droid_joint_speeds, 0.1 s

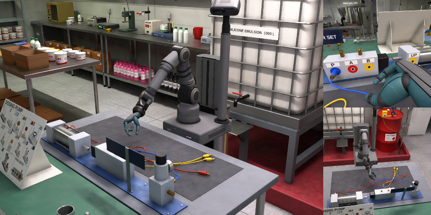R joints -9 11 -9 123 -55 -16 109, 549 83 988, 34 65 -68, 87 -49 -2, 12, tips 13 22 104, 13 57 106, 6 36 62. Torso joints 529. Base. Camera 1543 1315 1696, -65 -68 -34, -72 70 -2

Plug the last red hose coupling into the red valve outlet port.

[-0.04, 0.13, 0.37, -0.22, -0.82, -0.10, 0.65, 0.85, 0.000, 0.000, 0.000, 0.000, 0.000, 0.000, 0.000, 0.000, 0.000, 0.000, 0.000, 0.000, 0.00]
